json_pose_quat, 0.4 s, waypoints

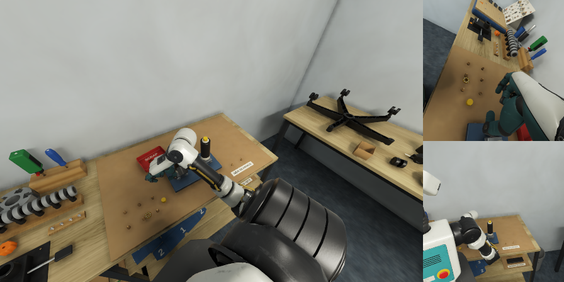R 409 -216 149, 0 0 -100, 63 78 0, 24, tips 17 21 107, 16 76 108, 6 44 74, -10 40 66, -21 39 59. Base. Head -51 42. Camera 64 -69 701, 43 -58 -69, -78 -62 3
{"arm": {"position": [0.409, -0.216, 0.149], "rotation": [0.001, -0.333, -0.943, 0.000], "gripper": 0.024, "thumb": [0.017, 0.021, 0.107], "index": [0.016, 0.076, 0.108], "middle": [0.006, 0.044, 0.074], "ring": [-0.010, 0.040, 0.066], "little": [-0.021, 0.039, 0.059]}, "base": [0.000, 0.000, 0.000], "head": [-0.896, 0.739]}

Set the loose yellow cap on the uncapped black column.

{"arm": {"position": [0.415, -0.187, 0.038], "rotation": [0.001, -0.332, -0.943, 0.001], "gripper": 0.019, "thumb": [0.017, 0.023, 0.107], "index": [0.017, 0.068, 0.108], "middle": [0.006, 0.043, 0.075], "ring": [-0.010, 0.041, 0.065]}}
